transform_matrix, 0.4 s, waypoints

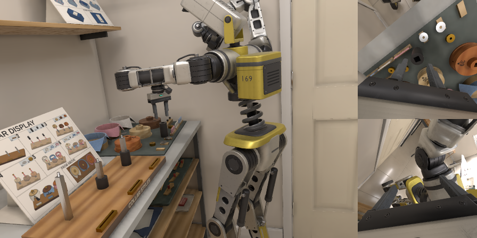R 176 -161 393, -72 -24 -64, -69 19 70, 110. L 439 106 124, 0 0 -100, 26 97 0, 50. Base. Camera -650 991 467, 71 -65 -26, -69 -71 -11
right matrix: 0.048 -0.687 -0.725 0.176 -0.951 0.190 -0.243 -0.161 0.305 0.701 -0.645 0.393; gripper: 0.110
left matrix: -0.965 0.261 0.003 0.439 0.261 0.965 -0.005 0.106 -0.004 -0.004 -1.000 0.124; gripper: 0.050
base: 0.000 0.000 0.000

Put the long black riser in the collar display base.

left matrix: -0.965 0.261 0.002 0.437 0.261 0.965 -0.004 0.105 -0.003 -0.004 -1.000 0.084
